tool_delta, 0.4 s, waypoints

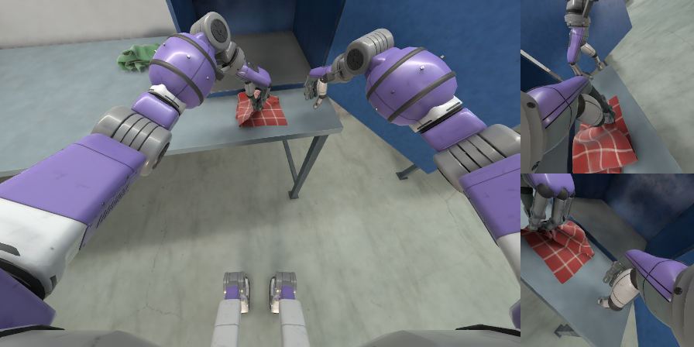R 176 402 491, 0 100 0, -37 0 93, 30, tips 15 25 124, 21 69 125, 4 69 125, -13 69 122. L -6 395 459, 0 100 0, -98 0 -17, 0, tips 14 -41 125, 23 -48 125, 4 -49 126, -13 -47 122. Base. Head 0 62. Camera 1284, 0 88 47, 100 0 0

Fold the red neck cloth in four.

R500500500500500500501t500500500m500500500r500500500 L501474516501499500500t503478491i497511495m500508496r500500500 B500500500 E500500
